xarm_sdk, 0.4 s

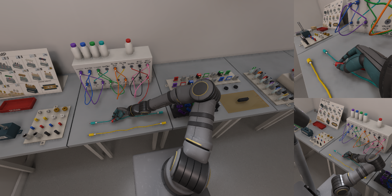R 406 278 24, -38 71 -59, 90 42 -7, 0, tips 13 31 104, 14 50 105, 5 37 57. Base. Head -10 51. Camera 15 146 674, 62 -11 -78, -17 -98 0
arm.set_servo_cartesian([405.9, 277.6, 24.0, -173.2, -53.3, 109.5])
arm.set_gripper_position(1)
arm.move_thumb(12.9, 30.8, 104.1)
arm.move_index(14.0, 49.9, 105.3)
arm.move_middle(5.5, 37.0, 57.2)
base.move(0.0, 0.0, 0.0)
head.move(-10.0, 50.9)

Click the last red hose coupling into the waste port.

arm.set_servo_cartesian([386.3, 234.2, 37.6, -173.2, -53.4, 98.9])
arm.set_gripper_position(0)
arm.move_thumb(14.1, 41.1, 100.6)
arm.move_index(15.2, 39.9, 101.9)
arm.move_middle(5.4, 36.9, 55.5)
base.move(0.1, 0.0, 0.0)
